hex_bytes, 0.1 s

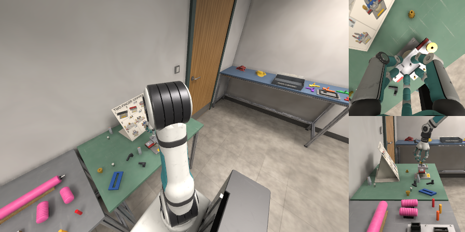R -144 624 604, -8 97 23, 60 23 -77, 40, tips 0 -28 146, 27 -9 147, 17 22 146, -17 22 146, -27 -9 146. Base. Camera 771, 0 63 78, 100 0 0

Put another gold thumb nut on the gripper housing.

6E17E07CD8CF81D73FBF6800800800800800800800800800800800800800800800800800800
